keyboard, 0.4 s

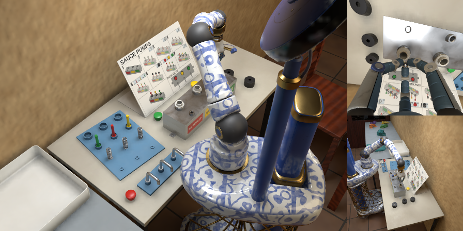R 174 1172 1454, 0 100 -1, -86 -1 -52, 10, tips 0 -13 146, 11 8 147, -11 6 146. Base. Camera 2153, -1 72 69, 100 1 0

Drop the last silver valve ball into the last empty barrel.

> d2 f6 w3 x10 index 1 1 1 middle -1 1 1
